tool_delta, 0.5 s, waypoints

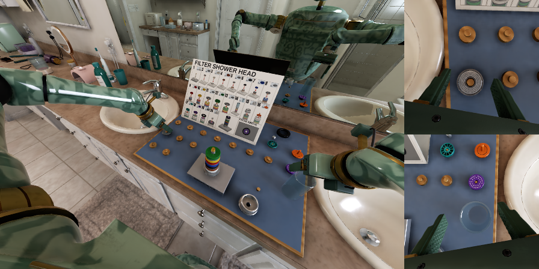R 305 347 197, 13 88 46, 96 0 -28, 80. L -176 436 488, 35 88 32, 70 -2 -72, 64. Base. Camera 492, 0 71 71, 100 0 0

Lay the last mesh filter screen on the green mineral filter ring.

R500500500 L488502519 B500500500
